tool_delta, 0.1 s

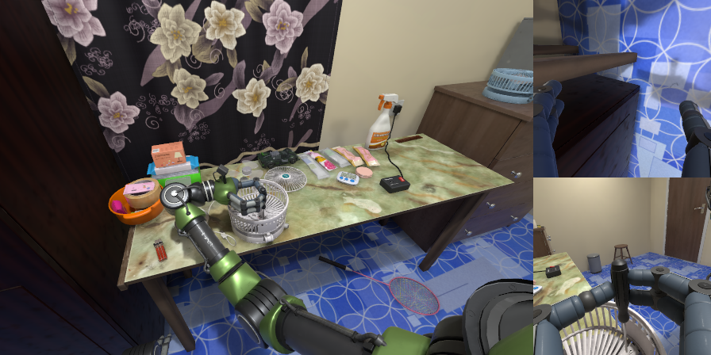R -1 408 448, 96 -1 -27, -27 -1 -96, 10, tips 0 -14 128, 12 13 130, -12 13 130. L -317 916 214, -14 87 48, 23 50 -83, 126, tips 0 75 145, 12 -74 147, -12 -74 147. Camera 1299, 0 61 80, 100 0 0

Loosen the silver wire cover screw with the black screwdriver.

R496500500497499500490t500513492i500488493m500488494 L500500500
